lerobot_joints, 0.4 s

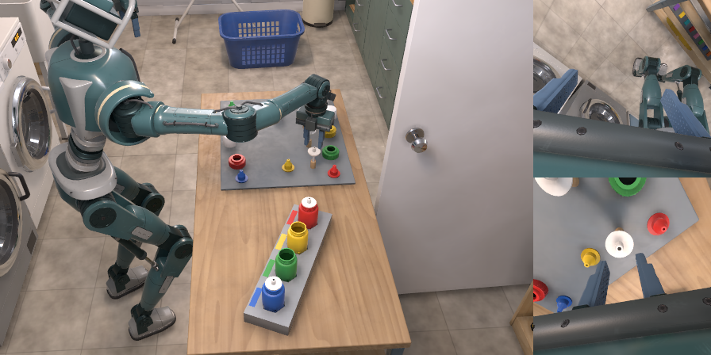R joints 98 49 -104 64 -83 86 -18, 561 -400 925, -1 -2 -100, 54 -84 1, 36. L joints 117 87 -83 126 -68 116 -136, 286 367 1077, 1 0 -100, 0 -100 0, 110. Torso joints 353. Base. Camera -303 -1442 2017, 40 61 -68, 84 -55 0
{"right_j1.pos": 98.1, "right_j2.pos": 48.7, "right_j3.pos": -103.9, "right_j4.pos": 63.7, "right_j5.pos": -82.9, "right_j6.pos": 86.3, "right_j7.pos": -18.3, "right_grip.pos": 32, "left_j1.pos": 117.1, "left_j2.pos": 87.3, "left_j3.pos": -83.2, "left_j4.pos": 125.8, "left_j5.pos": -67.9, "left_j6.pos": 115.7, "left_j7.pos": -136.2, "left_grip.pos": 100, "t1.pos": 353.4, "forward.pos": 0.0, "left.pos": 0.0, "turn_left.pos": 0.0}

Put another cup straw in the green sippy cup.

{"right_j1.pos": 97.3, "right_j2.pos": 46.4, "right_j3.pos": -103.6, "right_j4.pos": 61.4, "right_j5.pos": -82.8, "right_j6.pos": 85.7, "right_j7.pos": -18.3, "right_grip.pos": 32, "left_j1.pos": 117.0, "left_j2.pos": 87.3, "left_j3.pos": -83.2, "left_j4.pos": 125.8, "left_j5.pos": -67.9, "left_j6.pos": 115.7, "left_j7.pos": -136.2, "left_grip.pos": 100, "t1.pos": 353.5, "forward.pos": 0.0, "left.pos": 0.0, "turn_left.pos": 0.0}
